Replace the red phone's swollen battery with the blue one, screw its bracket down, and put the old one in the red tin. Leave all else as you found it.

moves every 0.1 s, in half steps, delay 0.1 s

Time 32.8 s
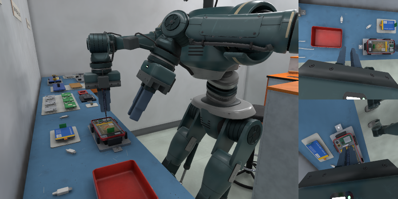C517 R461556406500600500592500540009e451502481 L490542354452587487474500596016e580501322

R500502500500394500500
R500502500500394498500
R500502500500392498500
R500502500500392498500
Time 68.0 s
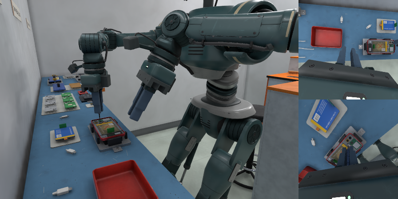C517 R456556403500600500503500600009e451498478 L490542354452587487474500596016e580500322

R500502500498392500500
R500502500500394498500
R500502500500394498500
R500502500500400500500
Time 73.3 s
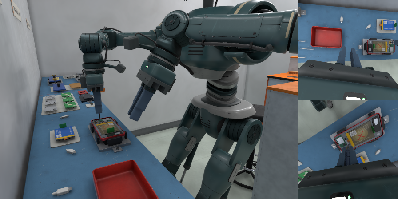C517 R457556403500600500531500405009e451497478 L490542354452587487474500596016e580501322

R500502500498392500500
R500502500500392498500
R500502500500392498500
R500502500500394500500
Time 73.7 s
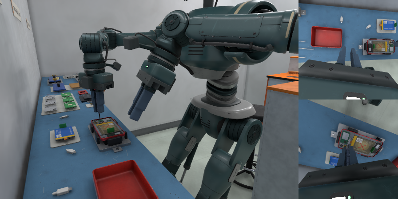C517 R457556403500600500590500457009e451498478 L490542354452587487474500596016e580501322

R500502500498394500500
R500502500500392498500
R500502500500392498500
R500502500500392498500
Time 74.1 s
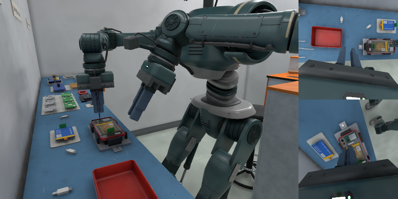C517 R457556403500600500594500534009e451498478 L490542354452587487474500596016e580501322

R500502500500392498500
R500502500500394500500
R500502500498394500500
R500502500498392498500
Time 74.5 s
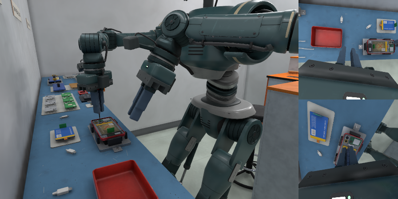C517 R457556403500600500541500591009e451498478 L490542354452587487474500596016e580501322

R500502500500392498500
R500502500500394500500
R500502500500394500500
R500502500500392498500
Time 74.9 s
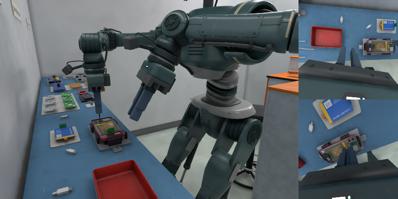C517 R457556403500600500464500593009e451498478 L490542354452587487474500596016e580501322

R500502500500392498500
R500502500500400500500
R500496500500438500500
R500492500500484500500
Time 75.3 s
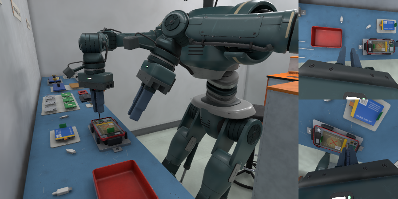C517 R457556403500600500409500541009e451498478 L490542354452587487474500596016e580501322

R500492500500540500500
R500496500500584500500e498490502
R500498500500604500500
R498498500500606502500
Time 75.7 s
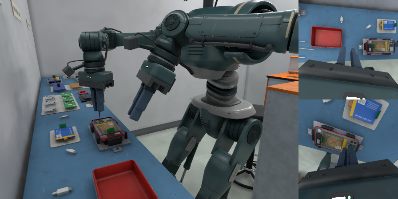C517 R457555403500600500420500560009e451497478 L490542354452587487474500596016e580500322

R500500500500606502500
R500500500500608500500
R500500500500608500500
R500500500502608500500
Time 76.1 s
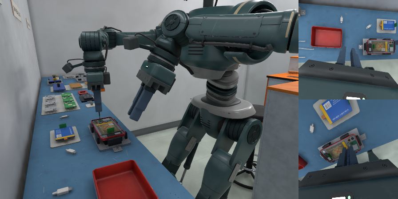C517 R457555403500600500486500599009e451497479 L490542354452587487474500596016e580500322

R500500500502606500500
R500500500500606502500
R500500502500608502500
R500500502500608502500
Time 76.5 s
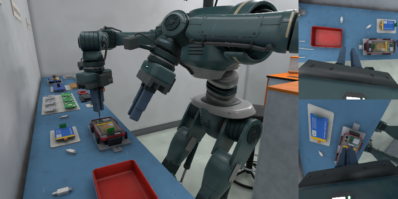C517 R456555403500600500561500579009e451497478 L490542354452587487474500596016e580500322

R500500500500606500500
R500500500500606500500
R500500500502608500500e502492498
R500500500502608502500
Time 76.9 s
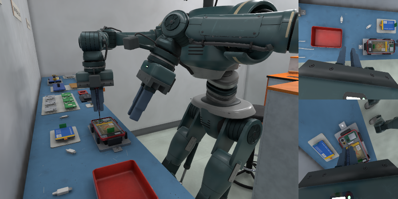C517 R456555404500600500599500511009e451497479 L490542354452587487474500596016e580500322

R502498498500608502500
R502500500500606502500
R500500500500606500500
R500500500500608500500
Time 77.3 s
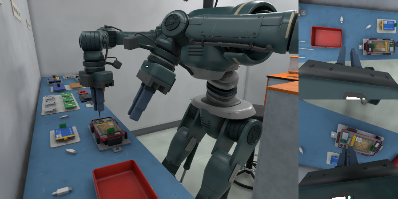C517 R457555404500600500577500437009e451495478 L490542354452587487474500596016e580501322

R500500500500608500500
R500500500502608502500
R500500500502606502500
R500500500500606500500
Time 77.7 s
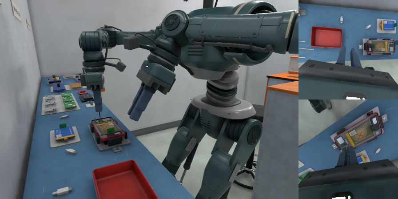C517 R457555404500600500508500400009e451495478 L490542354452587487474500596016e580501322

R500500500500608500500
R500500500500608500500
R500500500502606502500
R498500500502600502500
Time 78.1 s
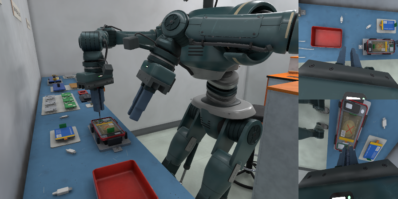C517 R457555404500600500435500424009e451495479 L490542354452587487474500596016e580501322

R500500500500564500500
hold
R500500500
hold
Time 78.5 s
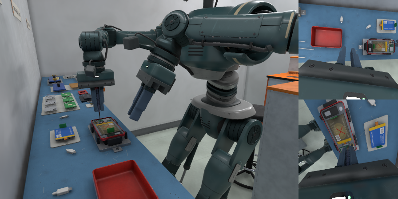C517 R457555404500600500407500463009e451495478 L490542354452587487474500596016e580501322

hold
R500502500
R500506500
R500508500
R500508500500494500500
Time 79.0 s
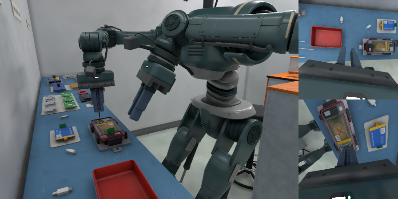C517 R457556404500600500407500463009e451495478 L490542354452587487474500596016e580501322

R500504500500456500500
R500502500500416500500e500498500
R500502500500396500500
R500502500500394498500
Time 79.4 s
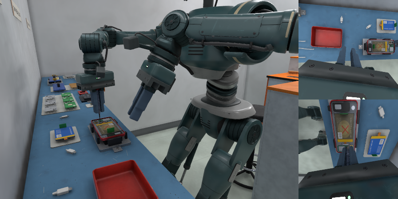C517 R457556403500600500430500428009e451495478 L490542354452587487474500596016e580500322

R500502500500394498500
R502502500500392498500
R502502500498392500500
R502502500498394500500
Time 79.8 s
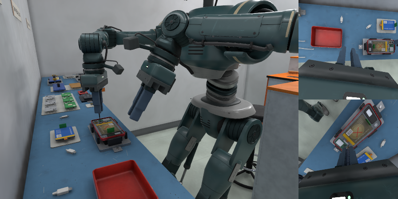C517 R456556403500600500502500400009e451496478 L490542354452587487474500596016e580500322

R500502500500394498500
R500502500500392498500
R500502500500392498500
R500502500500392498500
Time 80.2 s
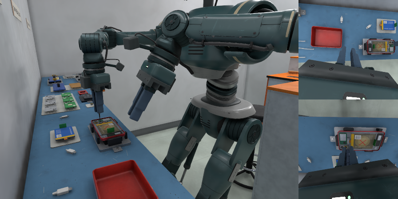C517 R457556403500600500573500432009e451496478 L490542354452587487474500596016e580500322

R500502500500394498500
R500502500498394500500
R500502502498392500500
R500502500500392498500
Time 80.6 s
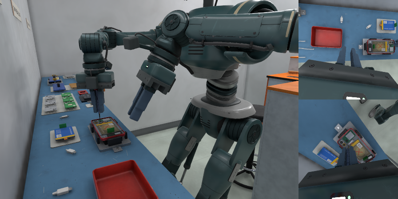C517 R457556403500600500600500505009e451497478 L490542354452587487474500596016e580500322

R500502500500394498500
R500502500500392498500
R500502500500392500500
R500502500500392500500
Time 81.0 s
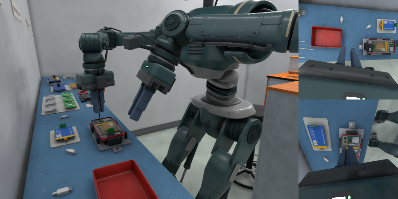C517 R457556403500600500566500575009e451497478 L490542354452587487474500596016e580500322

R500502500500394498500
R500502500500394498500
R500502500500394498500
R500502500500392498500
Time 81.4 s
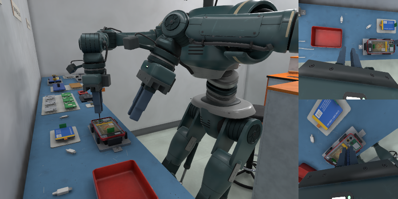C517 R457556403500600500493500600009e451497478 L490542354452587487474500596016e580500322

R500502500500392498500
R500502500498392500500
R500502500498394500500
R500502500500400498500
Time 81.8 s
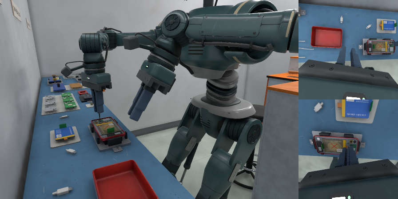C517 R457556403500600500423500564009e451498478 L490542354452587487474500596016e580500322

R500498500500438498500
R500492500500484500500
R500492500500540502500
R500494500500584502500
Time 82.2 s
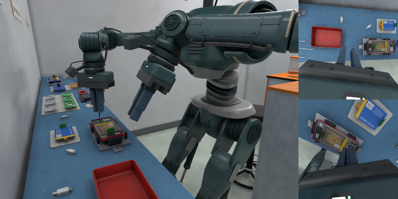C517 R456555403500600500407500537009e451497479 L490542354452587487474500596016e580500322

R500498500502604500500
R500498500500606500500e500492500 Le498500500
R500500500500606500500
R500500500500608500500
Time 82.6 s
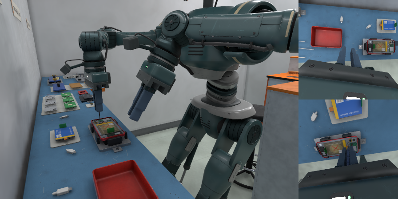C517 R457555403500600500457500590009e451496478 L490542354452587487474500596016e580500322

R500498500500608500500
R500500500500608502500
R500500500502606502500
R500500500502606500500
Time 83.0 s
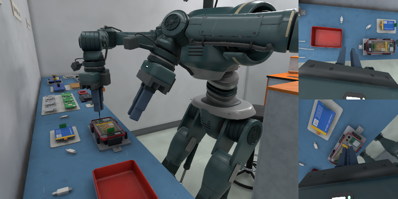C517 R457555404500600500536500593009e451496479 L490542354452587487474500596016e580500322

R500500500500608500500
R500500500500608502500
R500500500500608502500
R500500500500606502500
